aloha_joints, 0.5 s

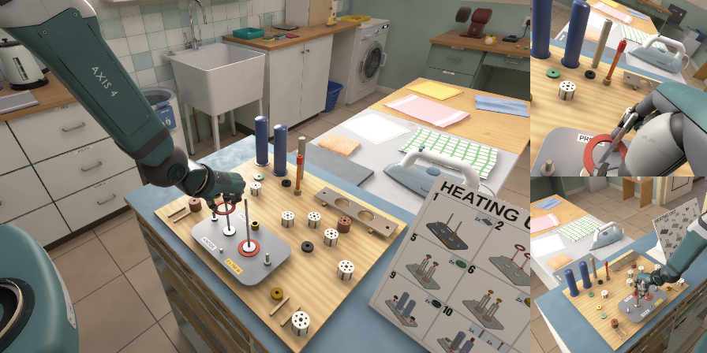R joints -3 19 141 -20 28, 491 50 128, 10 29 -95, 94 -33 -1, 21, tips 15 20 124, 16 67 125, 6 45 63. Torso joints 709. Base. Camera 204 -392 592, 55 58 -60, 72 -69 -2
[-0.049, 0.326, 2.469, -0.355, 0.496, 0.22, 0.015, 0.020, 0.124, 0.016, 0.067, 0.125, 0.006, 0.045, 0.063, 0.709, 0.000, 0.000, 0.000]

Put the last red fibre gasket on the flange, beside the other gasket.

[-0.046, 0.568, 2.438, -0.570, 0.494, 0.07, 0.015, 0.026, 0.123, 0.016, 0.061, 0.124, 0.006, 0.045, 0.063, 0.710, 0.000, 0.000, 0.000]
